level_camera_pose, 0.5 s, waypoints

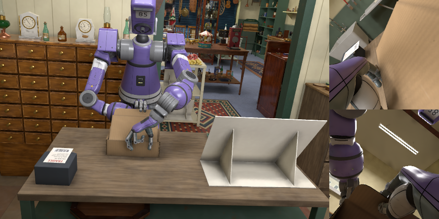R -70 488 1319, 6 -1 -100, 0 -100 1, 0, tips 16 44 123, 25 56 127, 6 56 126, -10 43 55. L -63 575 1132, 2 99 -12, 99 0 15, 60, tips 12 -10 125, 23 -85 126, 7 -84 125, -10 -41 66. Base. Camera 630, 2 33 94, 100 -7 0
R482622580506499400500400501000t500500500i500500500m500500500r500500500 L484644533502599488599500515060t500500500i500500500m500500500r500500500 B500500500

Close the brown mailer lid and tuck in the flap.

R482625576506496400500400504000t502512496i496486495m500490496r500499501 L484644534502599488599500514048t504492500i501504500m500504500r500500497
